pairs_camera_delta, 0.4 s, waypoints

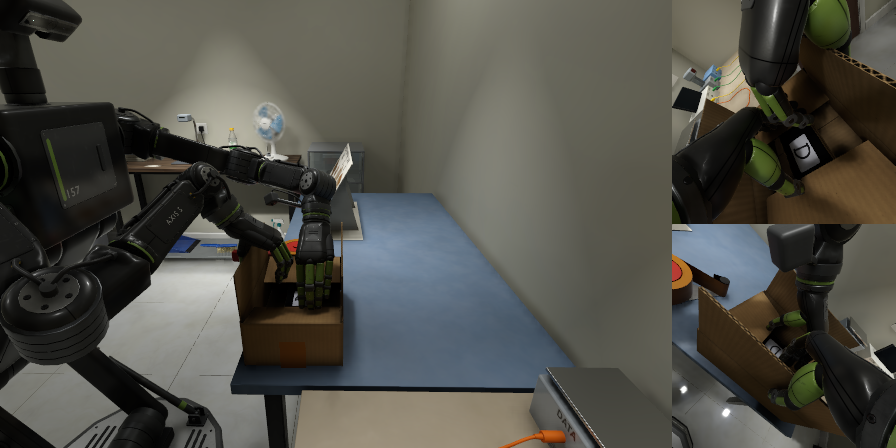R -148 102 731, -1 94 35, 99 -5 16, 44, tips 15 15 125, 21 74 125, 4 74 125, -13 75 121, -28 76 109. L -60 135 755, -1 93 37, 4 -37 93, 96, tips 14 7 123, 21 -106 124, 3 -107 125, -12 -107 122, -28 -103 103. Base. Camera 498, 0 -93 -37

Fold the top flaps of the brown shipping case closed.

R: position x=+9 y=+20 z=+4 rotation rx=+0.1 ry=+0.2 rz=-0.1 grip=-5 thumb thumb_x=-1 thumb_y=+6 thumb_z=-1 index index_x=+0 index_y=+0 index_z=+0 middle middle_x=+0 middle_y=+0 middle_z=+0 ring ring_x=+0 ring_y=+0 ring_z=+0 | L: position x=+12 y=-62 z=-24 rotation rx=+0.3 ry=+1.1 rz=-2.7 thumb thumb_x=+2 thumb_y=+0 thumb_z=+0 index index_x=+0 index_y=+0 index_z=+0 middle middle_x=+1 middle_y=-2 middle_z=+1 ring ring_x=+0 ring_y=+0 ring_z=+0 little little_x=+0 little_y=-1 little_z=-1 | base forward=+0 left=+0 turn_left=+0.0
